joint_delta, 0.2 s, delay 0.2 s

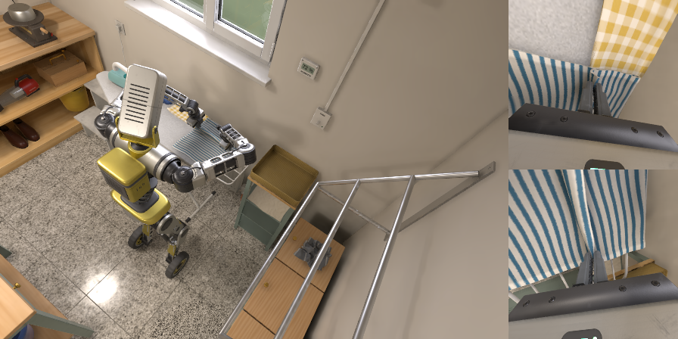R joints 97 29 -119 91 -100 57 -23, 531 -139 918, 29 0 -96, 96 -1 29, 4. L joints 101 22 -122 88 -96 56 159, 534 106 928, 29 0 -96, 96 -1 29, 4. Torso joints 461. Base. Camera -404 -664 2195, 56 20 -80, 54 -82 18

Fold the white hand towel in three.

R481491501475521499477499 L486490494476530495474501 B500500500
